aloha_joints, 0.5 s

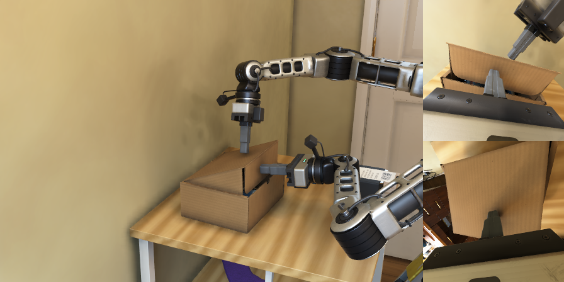R joints 95 20 -95 61 -68 78 49, 563 -58 164, -2 34 -94, -18 -92 -34, 0. L joints 53 24 -87 115 -27 -79 86, 497 1 136, 97 -18 -14, -18 -98 0, 0. Torso joints 359. Base. Camera 337 1217 652, 23 -91 -34, -97 -24 0
[0.916, 0.422, -1.512, 2.006, -0.474, -1.377, 1.493, 0.00, 1.666, 0.341, -1.653, 1.057, -1.186, 1.356, 0.858, 0.00, 0.359, 0.000, 0.000, 0.000]

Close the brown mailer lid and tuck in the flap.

[0.923, 0.422, -1.531, 1.994, -0.494, -1.366, 1.521, 0.00, 1.659, 0.340, -1.653, 1.061, -1.183, 1.351, 0.859, 0.00, 0.359, 0.000, 0.000, 0.000]
